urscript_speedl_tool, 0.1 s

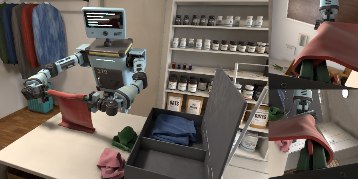R -485 422 1015, 94 -13 -31, -13 -99 4, 3. L -307 411 949, -94 -15 30, -14 99 5, 3. Base. Camera 1467, 1 35 94, 100 -4 0

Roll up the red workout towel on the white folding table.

speedl(in_tool([0.116, -0.051, -0.006, 0.04, 0.00, 0.52]), a=5) # right
rq_move(255) # right
speedl(in_tool([0.112, 0.059, -0.010, -0.04, 0.01, -0.52]), a=5) # left
rq_move(255) # left
set_base([0.000, 0.000, 0.00])
